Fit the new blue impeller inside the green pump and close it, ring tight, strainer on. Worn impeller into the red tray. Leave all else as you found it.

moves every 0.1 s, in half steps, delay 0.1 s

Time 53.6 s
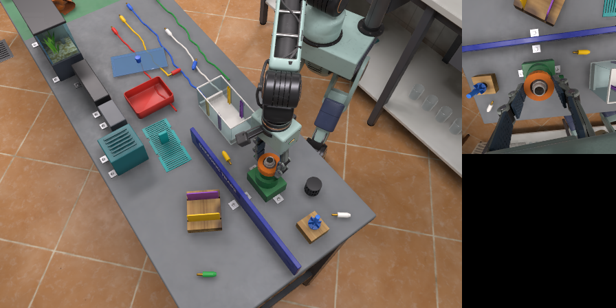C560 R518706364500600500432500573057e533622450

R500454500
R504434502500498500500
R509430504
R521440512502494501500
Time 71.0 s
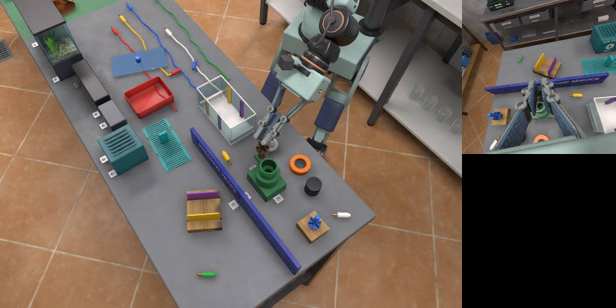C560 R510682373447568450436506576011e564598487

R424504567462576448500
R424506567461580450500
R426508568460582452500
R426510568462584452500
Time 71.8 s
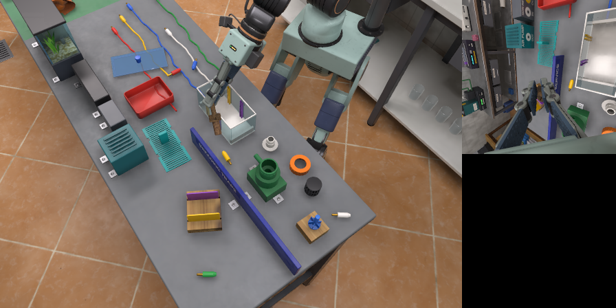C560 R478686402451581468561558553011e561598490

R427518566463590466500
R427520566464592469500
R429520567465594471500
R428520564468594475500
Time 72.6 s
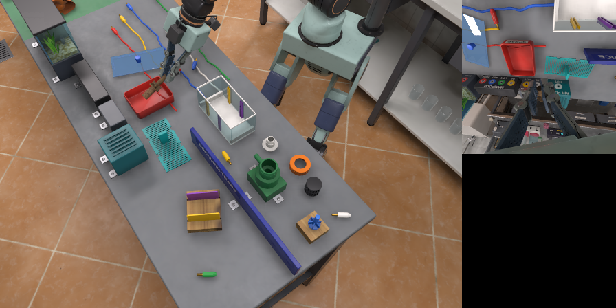C560 R447695431458590489557517420011e544602483

R452538544478574490500e459518484
R471540526485552495500
R487554514492528499500
R498568504
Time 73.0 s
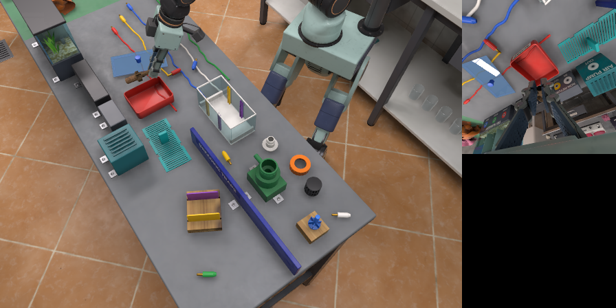C560 R438703439460592495515501401011e538605480

R502566501
R500552500500500500500
R500528500
hold
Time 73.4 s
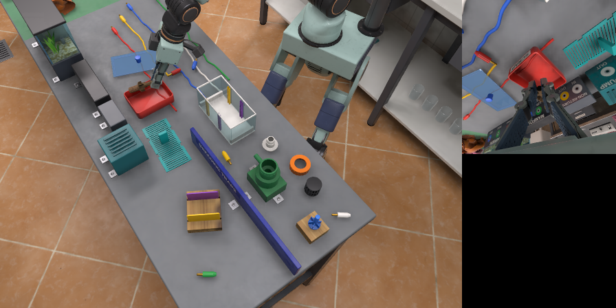C560 R438717440461592496511500401011e533608476

hold
hold
R499516502
R498532505
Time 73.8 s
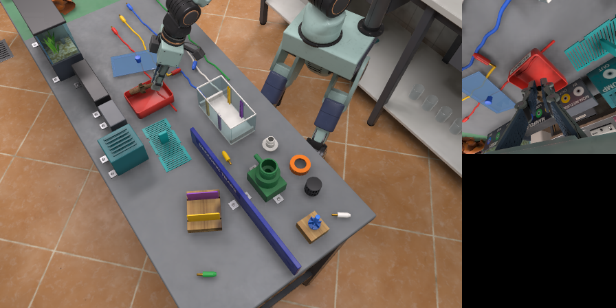C560 R438717439460592495511500401011e532609476

R498538505
R499532502
R500518500
hold
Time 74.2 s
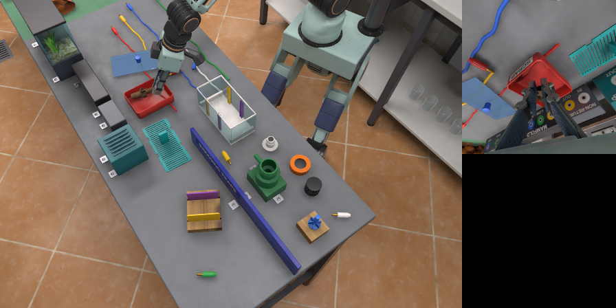C560 R437725440460592496511500401011e530611474

hold
R500500500
R500504500
R500508500
R500508500
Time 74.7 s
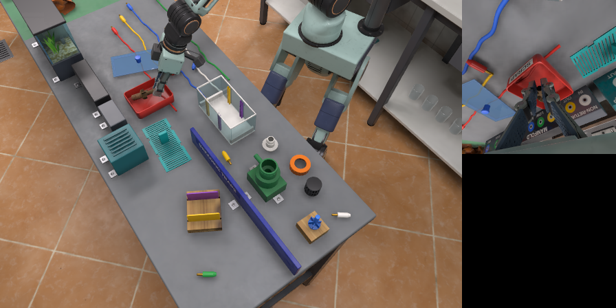C560 R437726440460592496511500401011e529611474

R500508500
R500508500
R500510500
R500510500
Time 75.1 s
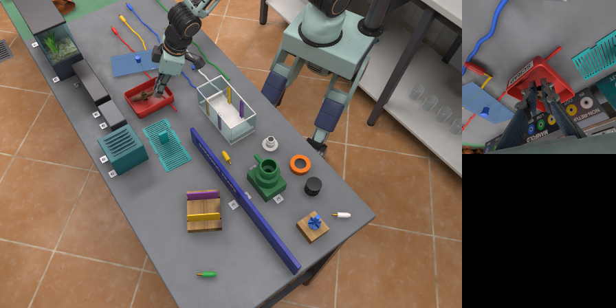C560 R437727440460592496511500401011e529611473

R500498500
hold
hold
hold
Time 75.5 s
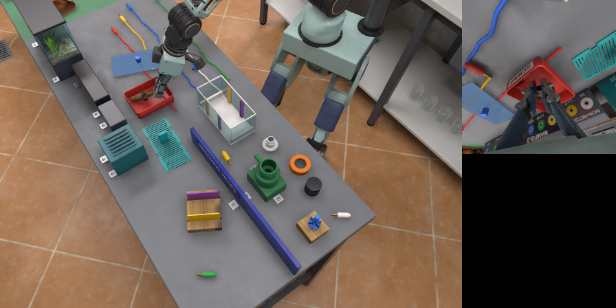C560 R437727440460592496511500401011e529611474

hold
hold
R500498500500500500512
hold
R500500500
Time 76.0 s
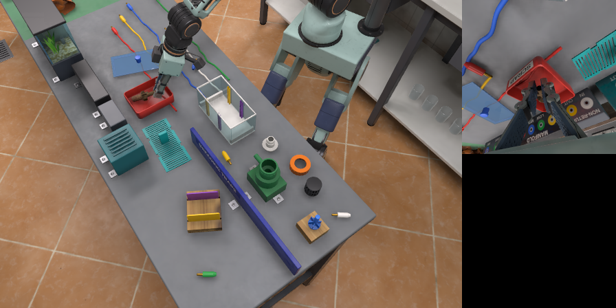C560 R437727440460592496511500401018e529611474

hold
hold
hold
R504478500
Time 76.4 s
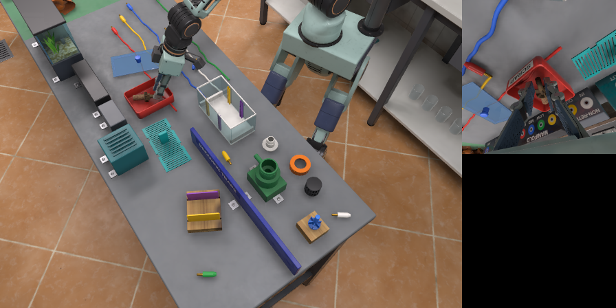C560 R437727440460592496511500401023e529611474

R506454501
R506434501
R504426502
R502424501
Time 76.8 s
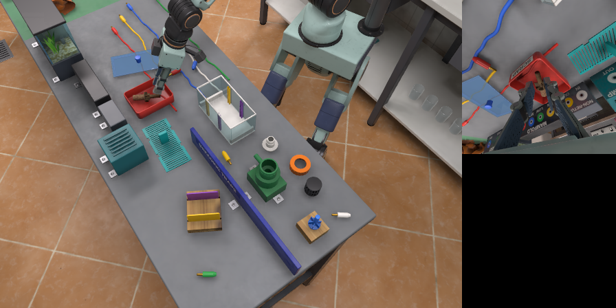C560 R438717440460592495511500401023e535607478

R502428496
R509444489
R521460478502496501503
R539472461506476501500
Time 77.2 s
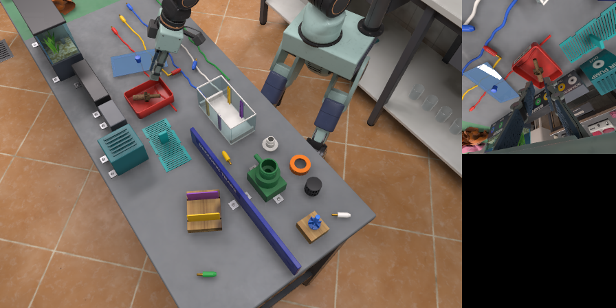C560 R440703439460592495512500401023e540605480

R557478446511454500504
R566484440516434503500
R569486434518422504503
R569488432517416505500
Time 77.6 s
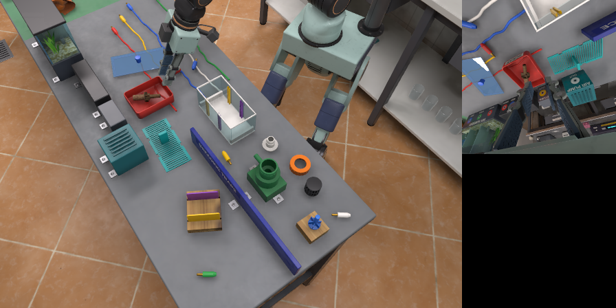C560 R452698427462592489548510413030e546602483

R569492434518416508503
R569494434517416512500
R567494433516416514503
R569494434515416515500
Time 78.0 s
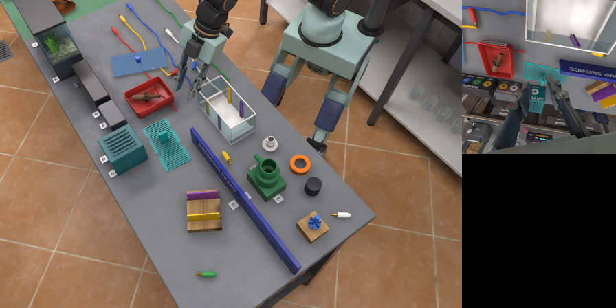C560 R467696413465591478588524460036e551600485

R569496434515416515503
R569498432513416519500
R569498434513418521503
R570498435511418525500
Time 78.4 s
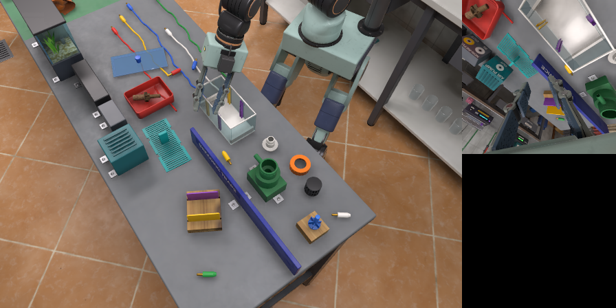C560 R482695398470590468590538521042e553600485

R569500434510418526500
R569500434509418528503
R569502432509418530505
R571502433507420534500
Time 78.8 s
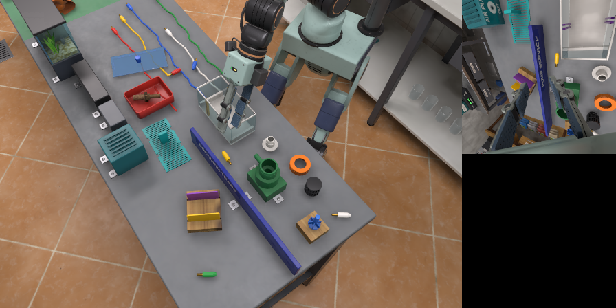C560 R497695384474587458551549570048e554600484

R569502432506422536500
R569502434505422537500
R569504434505422537500
R568506436503424538500
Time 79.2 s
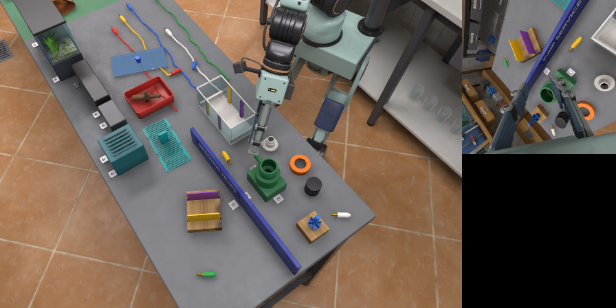C560 R512696370479583448489551586049e552601481

R570508435501424542500
R570508435499426546500
R569508432499428546500
R569512434499430548500
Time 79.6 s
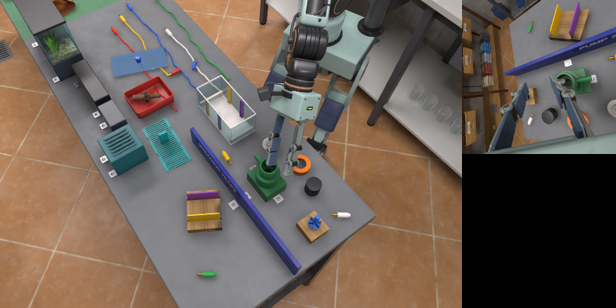C560 R527697355484578439431535563049e549604474

R568516436496432549500
R567520438496440544500
R563526443497452536500
R547530458497472521500
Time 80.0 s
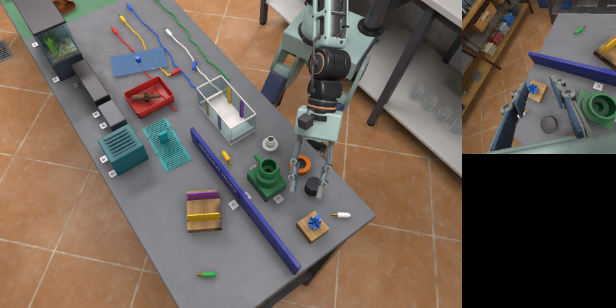C560 R540700343489573432404509526049e549606466

R528528475499490508500
R511516490
R503506497
hold
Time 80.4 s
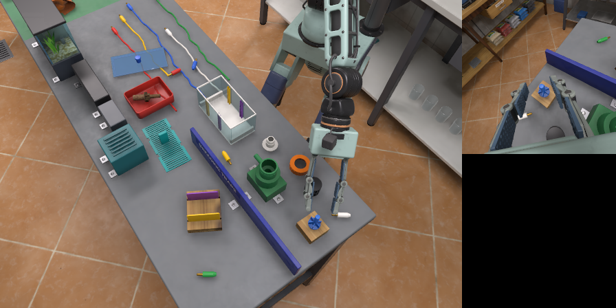C560 R548706336490571431401499513049e553609459

hold
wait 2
R497500501
hold
hold
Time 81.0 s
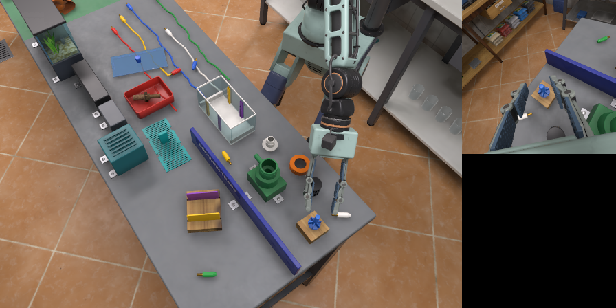C560 R547706336490571431401500514049e553609459

hold
R497518492500500500495
R494534484500500500481
R495540482
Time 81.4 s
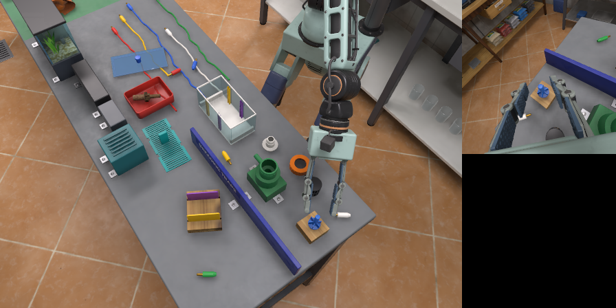C560 R547710335490571431401500514041e553610456

R496530485
R498516490
hold
hold
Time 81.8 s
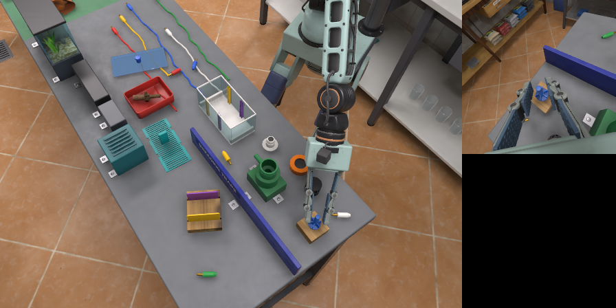C560 R546714332490571431401500514030e555613452

R500498500500500500470
R500500500
hold
hold
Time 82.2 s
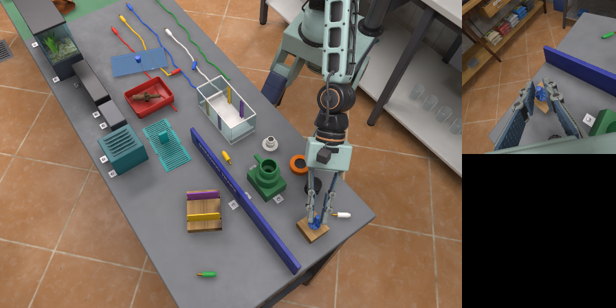C560 R546714333490571431401500514012e555612452

hold
hold
hold
hold
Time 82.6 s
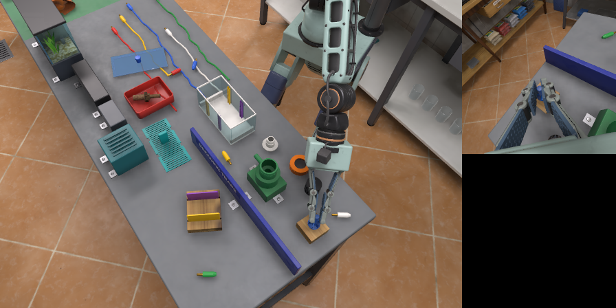C560 R546714333490571431401500514011e555612452

R500480500
R499458502
R496442509500508500500
R493440516500516500500
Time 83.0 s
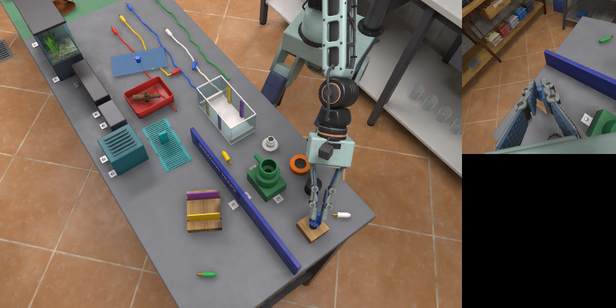C560 R545707333489571431401500516011e552610456

R490442528500526500500
R483450538500532500500
R482458545500536500500
R481466548500536500500
